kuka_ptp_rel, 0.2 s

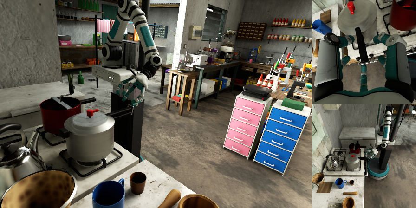R joints -82 25 117 -67 55 -67, 312 466 217, 76 0 -65, -61 -31 -72, 85, tips 0 -50 146, 47 -16 147, 30 41 147, -30 41 147, -47 -15 147. Torso joints 814. Camera 904 1140 552, -72 -59 -37, -66 75 9

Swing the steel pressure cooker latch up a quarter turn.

PTP_REL {A1 0.80, A2 -0.10, A3 -0.28, A4 -0.25, A5 -0.32, A6 -0.65}
GRIP(82.9)
